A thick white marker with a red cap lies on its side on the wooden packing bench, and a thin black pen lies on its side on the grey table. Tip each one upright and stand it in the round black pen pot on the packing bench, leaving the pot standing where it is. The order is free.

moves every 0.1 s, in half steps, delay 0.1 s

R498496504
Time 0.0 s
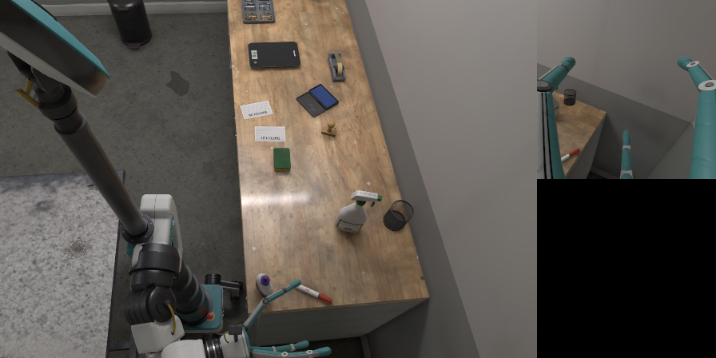C561 R531741284596507528526522406175t500404700i583548700m417548700e464812220

B501504505
B505514517
B507523526
R504496522 B507523524
B504513513
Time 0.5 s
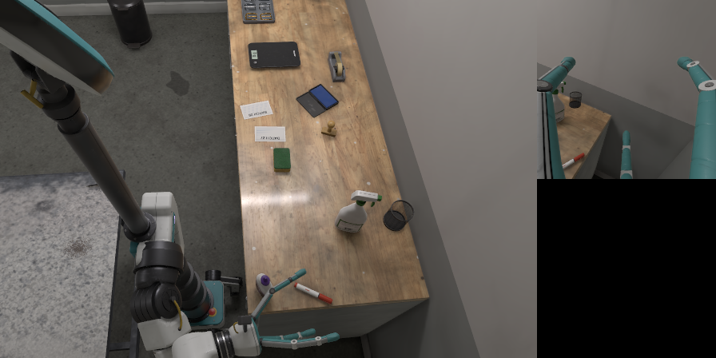C561 R536742294594507533531523408175t500404700i583548700m417548700e471811226

B501508503
B499512499
B499522499
R501498502 B500533500
B500544500
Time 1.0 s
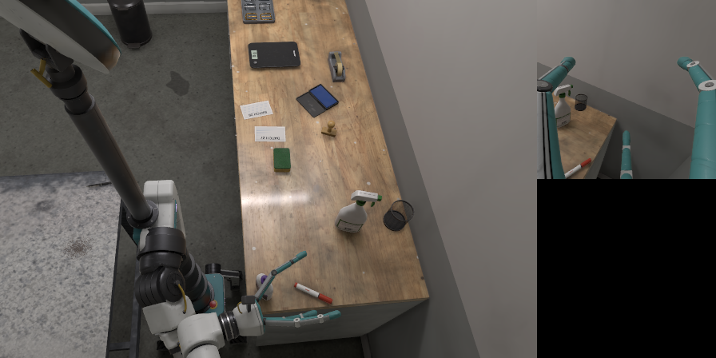C561 R537742305594507534532523408175t500404700i583548700m417548700e474812240

B500553500
B500560500
B500564500
B500566500
B500567501
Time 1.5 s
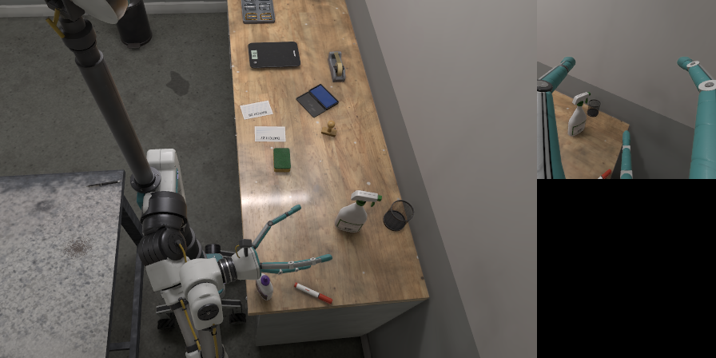C561 R534741337594507534532522408175t500404700i583548700m417548700e472809264

B500568501
B500568500
B500566500
B500562500
B500558500
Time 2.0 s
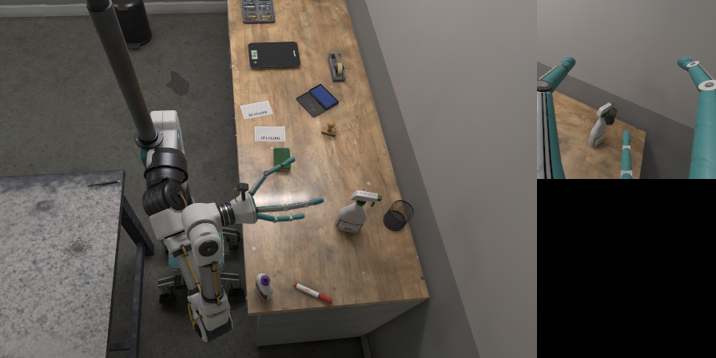C561 R532741373594507534532522408175t500404700i583548700m417548700e469811301

B500552500
B500544500
B500535500
B500526500
B500516500
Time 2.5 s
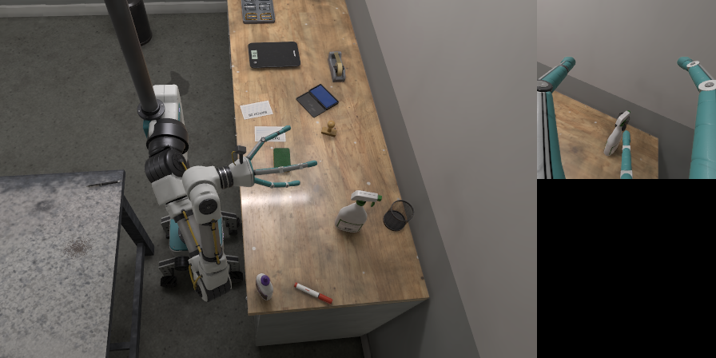C561 R530741398594507534532522408175t500404700i583548700m417548700e468813328

B500507500
hold
hold
hold
hold
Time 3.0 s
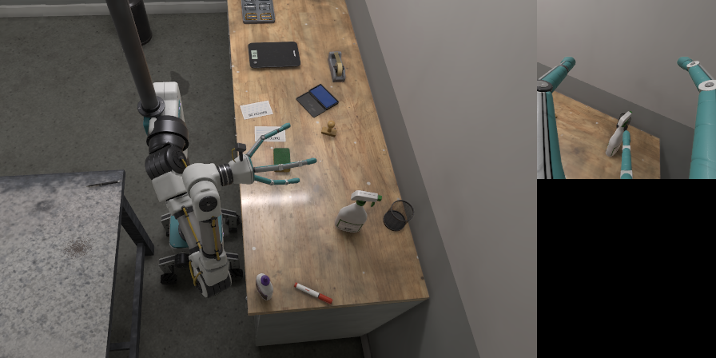C561 R530741398594507534532523408175t500404700i583548700m417548700e467813332

hold
R499502510503504508500t500503500i498499500m502499500 B500500500
R504512502505508518500t500508500i493496500m507496500
R513534491507514533500t500512500i490494500m510494500
R524558478509522547500t500511500i490494500m510494500
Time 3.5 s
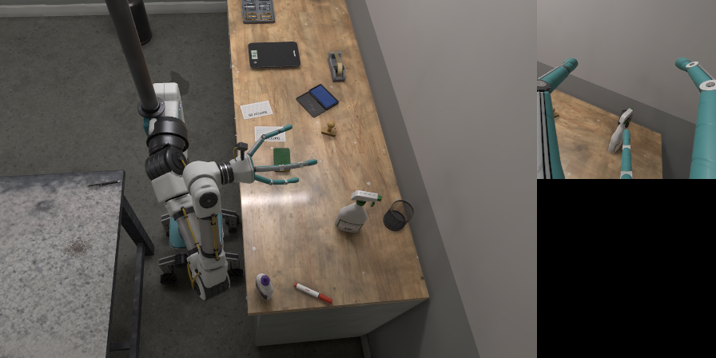C561 R531743399594512532528526408168t500410700i578545700m422545700e466810330

R534582468512530554500t500511500i490495500m509495500
R540598462514536558500t500511500i490495500m510495500
R545612456517540556500t500511500i491495500m509495500
R545620452521544551500t500511500i491494500m509495500
R545628449525548546500t500511500i491494500m509494500
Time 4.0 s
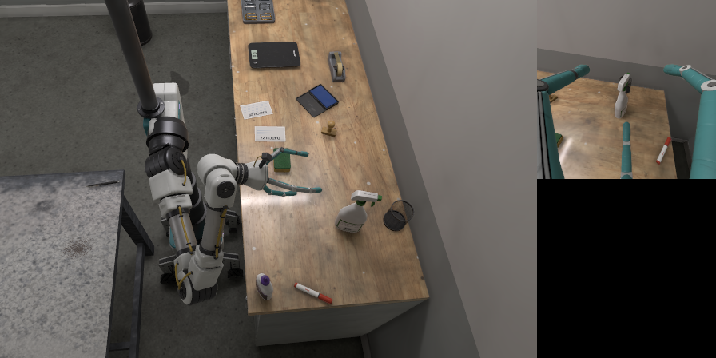C561 R539766389588546513492541409128t500430700i561535700m439536700e457796323

R545632444526552540500t500511500i490494500m509494500e473512496
R541632442527556535500t500511500i490495500m510494500e473526496
R537632440529558529500t500511500i490494500m510495500e469528496
R531630442531560523500t500511500i490494500m510495500e468538499
R528628441533560517500t500512500i490494500m510494500
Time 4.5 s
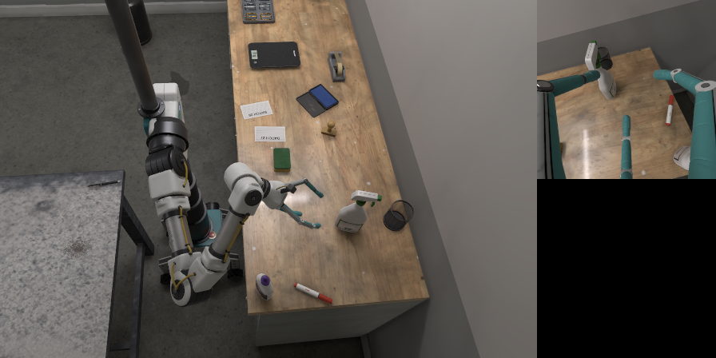C561 R546792377576565495453550427096t500447700i547527700m452528700e453798322

R523622440533562514500t500512500i490494500m510494500
R518620440534562511500t500512500i490494500m510494500
R514618441534562509500t500512500i489494500m511494500
R510616441535562506500t500512500i489494500m511494500e465568516
R504612440535562503500t500506500i491495500m510494500e458562516
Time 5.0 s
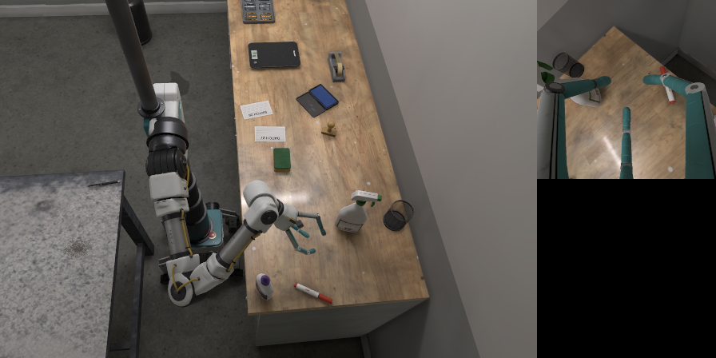C561 R550818363565574482425557466058t500466700i531518700m468518700e450810325

R501610440534562501500t500505500i495497500m505497500
R497610440534562501500t500504499i495497499m504497499
R495612441534560501500t500514497i485492496m514492496
R491608446532556501500t500500499i499500500m501499500
R487602451527548501500t500496501
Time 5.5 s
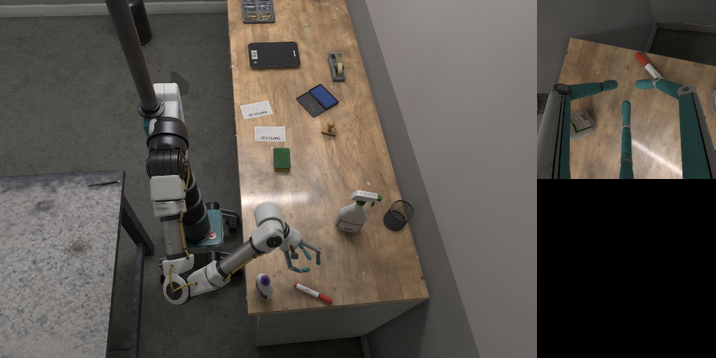C561 R550841350555580476420558515027t500480698i516510698m483510698e443824329

R488584463520536501500i508504502m493504502
R490564473513522501500t500498501
R491538487506512501500
hold
hold
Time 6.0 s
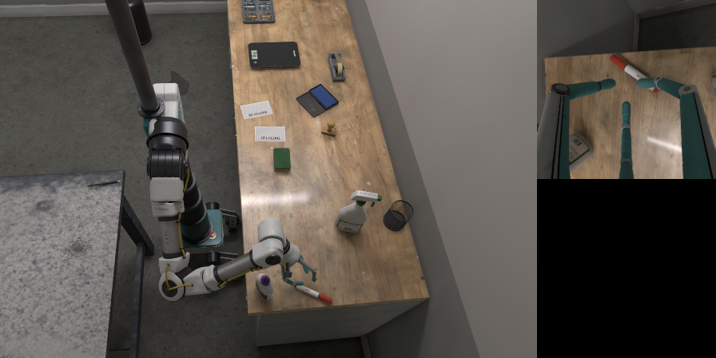C561 R548856343549584476425555537041t500473700i523513700m477513700e437834334

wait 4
R498494504
R499492506
hold
hold
hold
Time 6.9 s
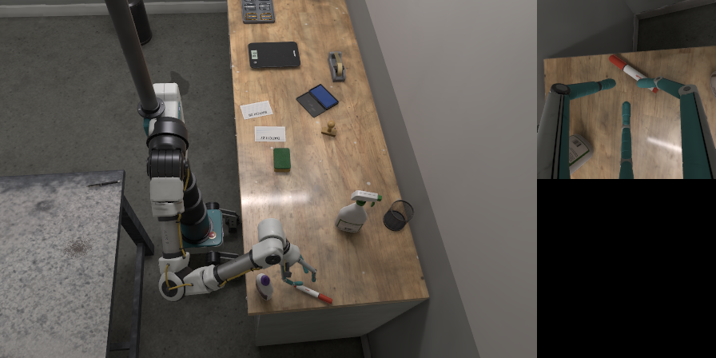C561 R548856343549584475425555537041t500473700i523513700m477513700e437834334

R493522497
R492548491500498500500e463528517
R489580483502496499500
R491592479
R494584483
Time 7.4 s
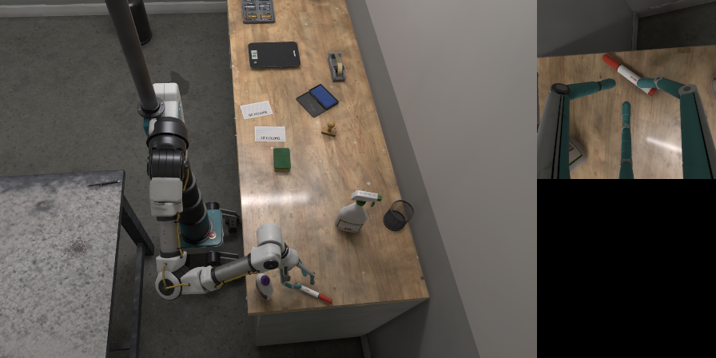C561 R547866341549584477425554537041t500473700i523513700m477513700e431839337

R497564488500498500500
R501542494
R502526499
R500514500
hold
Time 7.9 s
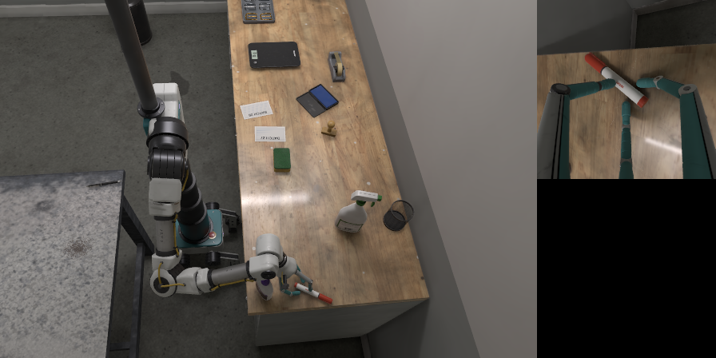C561 R547875339549584477424554536040t500473700i523512699m477512699e428841340

R500506500i501502501m499502501
Ri501503501m499503501
Ri501504501
Rm499504501
Ri484493499m516493499
hold
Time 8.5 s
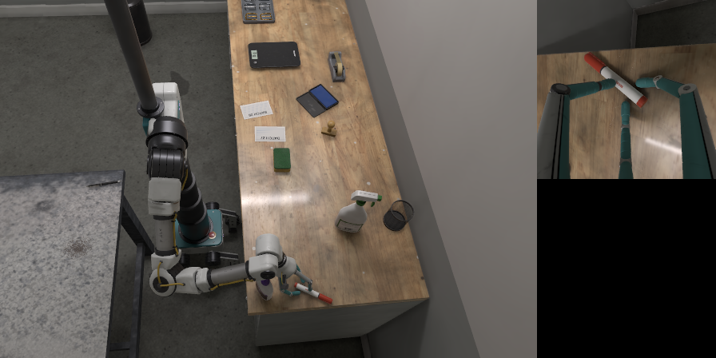C561 R547876340549584477424555536040t500473700i523511699m477511699e427841340

Ri488495499m512495499
Ri497503501m502504501
Rm503504501
Ri498504501m502504501
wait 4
Ri477489491m523489491
hold
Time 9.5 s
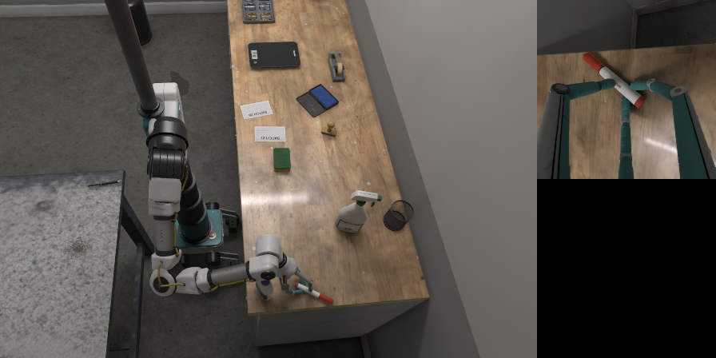C561 R547876339550584477424555536026t500473700i514506700m486506700e427841340

Ri478490491m522490491
Ri479497492m521496492
Rm521498493
Ri479499493
hold
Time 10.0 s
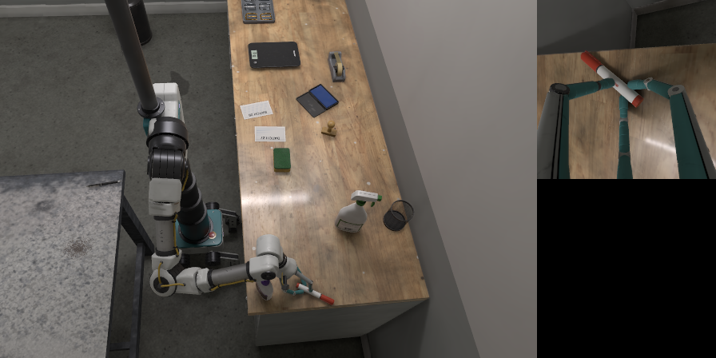C561 R547877339549584477424554536024t500471700i513502699m487502699e427842340

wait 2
R499482503497496499500
R506460506496492501500
R524422515490480499500
R549390528484466498500
R571372540479454497500e575434458
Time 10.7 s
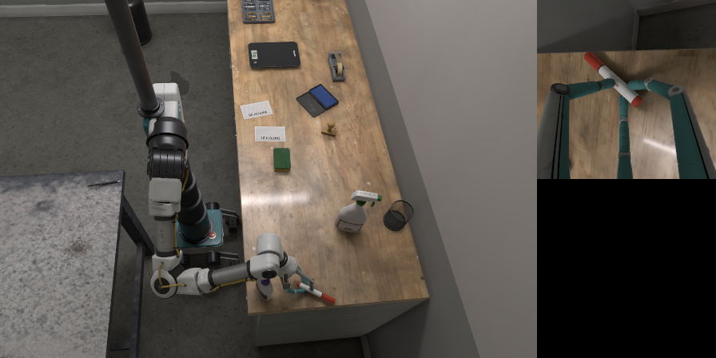C561 R549872340550583477423555532023t500472700i513502699m487502699e429839338

R585370547476448496500e588430462
R594372553477448494500e596430471
R598374555477448494500e600432481
R600376559475448495500e605438493
R600376559476448496500e614448510
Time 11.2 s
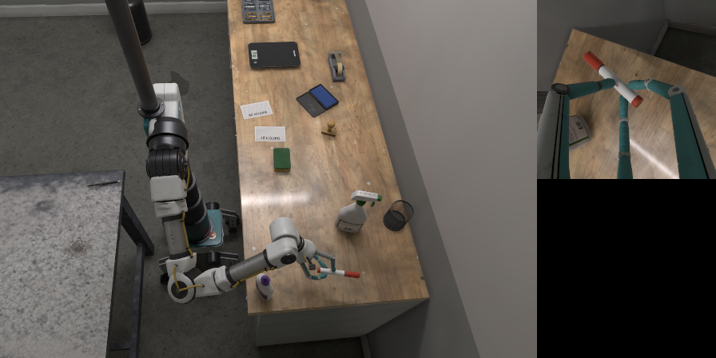C561 R568845350560579484420559492023t500472700i513502699m487502699e452823331

R601376560475450498500e620454522
R600374562473452499500e624458536
R599372564468452499500e629452547
R597372568465452501500e630446556
R596374571462450503500e630434564
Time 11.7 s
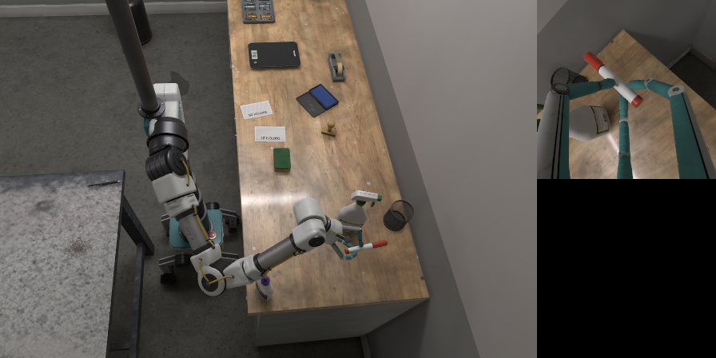C561 R589821362564576490429554455023t500472700i513502699m487502699e479813338

R593378573456450505500e624424570
R589388574452452507500
R582402571448452508500
R575420568446454509500e577410560
R569436562446454509500e560416552
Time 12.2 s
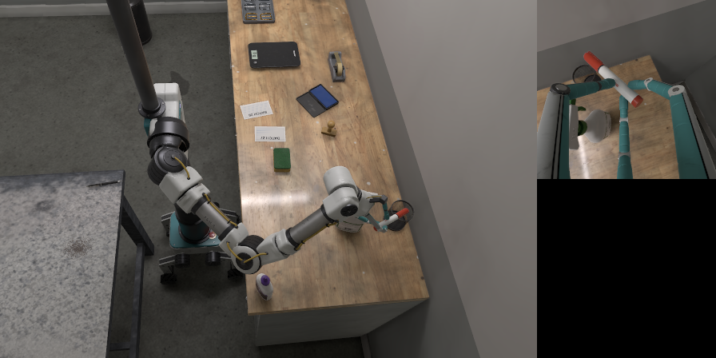C561 R608799376563577488448530420023t500472700i513502699m487502699e502797353

R565452556446456509500
R561468553446456512500e545428552
R558482553445456514500e536436548
R557492551445456514500e534442549
R555502548445456514500e532456553
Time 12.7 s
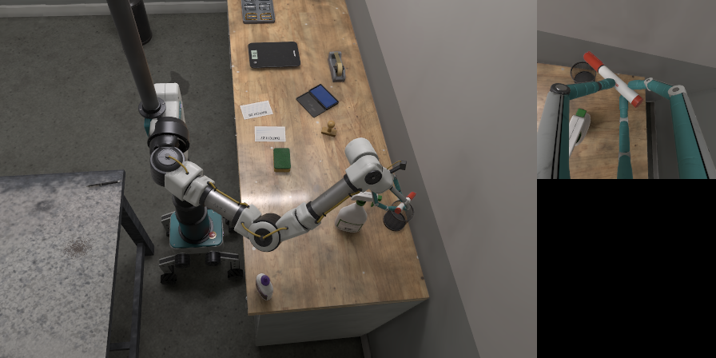C561 R622792386561576478475493404023t500472700i513502699m487502699e511782364

R554512546445458514500e533470557
R553520544446458516500
R553528544446458516500
R552536543445458519500e526476562
R552542540445458519500e523476561
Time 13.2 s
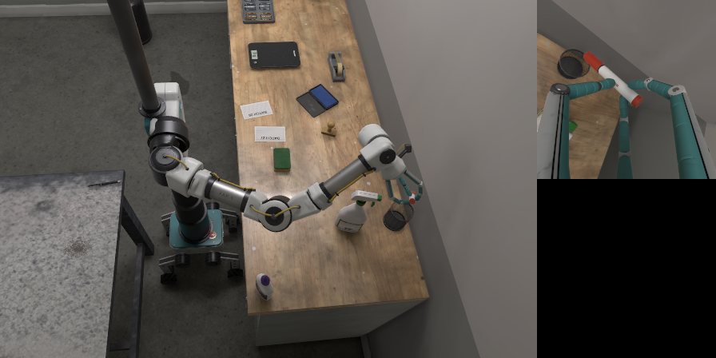C561 R633796394561573468506456410023t500472700i513502699m487502699e518776376

R551550538447460521500
R549556535447460520500
R546560530450464518500e518492565
R540562524456468517500
R527554516467476512500
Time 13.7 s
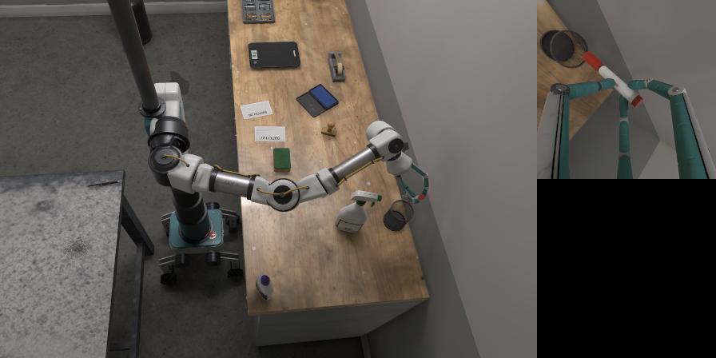C561 R644807400561568458535430438023t500472700i513502699m487502699e522773389

R515548509478482510500
R507532503487490506500
hold
hold
hold
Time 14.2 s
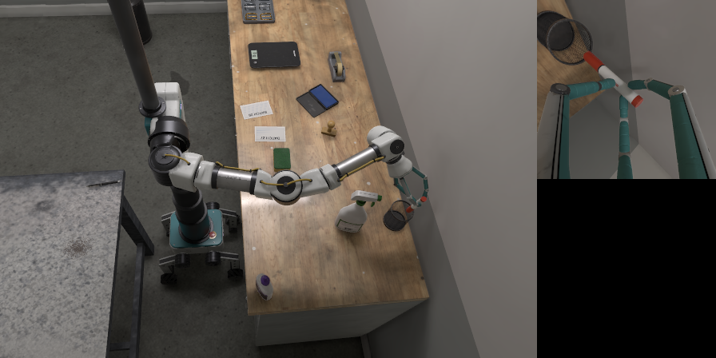C561 R647815401561566456545425451023t500472700i513502699m487502699e523775392

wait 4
R495496503
hold
hold
R496518505499500503500
R501542509499498506500
R508572509499498510500
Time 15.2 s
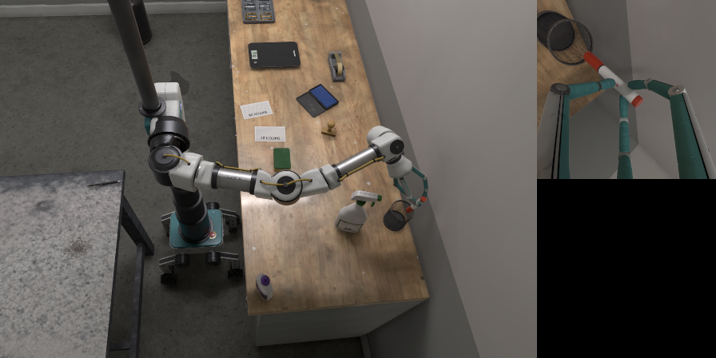C561 R647816401561566456546426451023t500472700i513502699m487502699e523775393

R515592509500496514500
R513604506501496516500
R509606503500498512500
R504596502
R498584501
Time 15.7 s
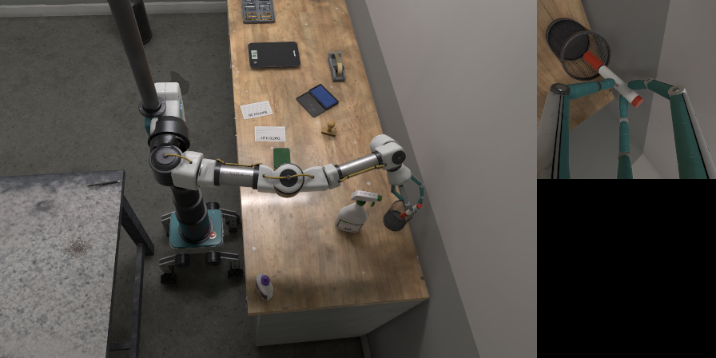C561 R650833402555571457553430452023t500472700i513502699m487502699e524780403

R497562502
R494548502
R494532502e501508521
R494522502
R494510502
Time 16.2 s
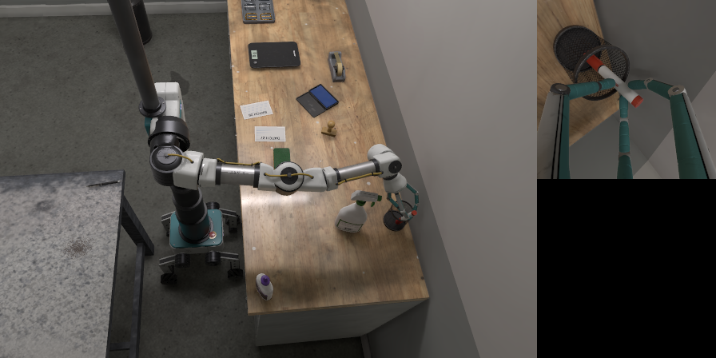C561 R651848402555572457553430452023t500472700i513502699m487502699e525785407

hold
R494504502
hold
hold
Ri513507500m487507500
Ri511506498m489506498
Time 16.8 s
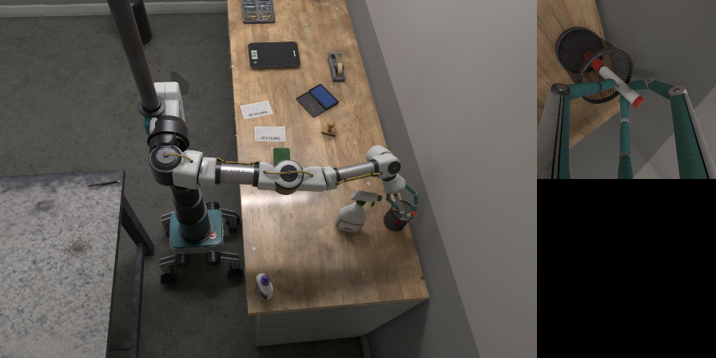C561 R650849403555571457553430452025t500473700i514505699m486504699e525785407

Ri511505497m489505497
Ri512506500m488506500
Ri505503502m495503502
Ri502501502m498501502
Ri497500501m503500501
